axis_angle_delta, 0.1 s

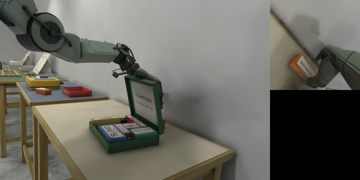R 693 -391 79, -35 -31 -88, 66 -75 0, 48, tips 19 10 149, 19 102 150, 8 53 90, -13 49 80. Base. Camera -100 -488 274, 96 21 -16, 23 -97 7

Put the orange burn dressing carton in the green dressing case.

position: -0.1 0.1 -0.8; gripper: 4.3; thumb: 0.0 0.5 0.0; index: 0.0 -0.4 0.0; middle: 0.0 0.0 -0.1; ring: 0.0 0.0 -0.1
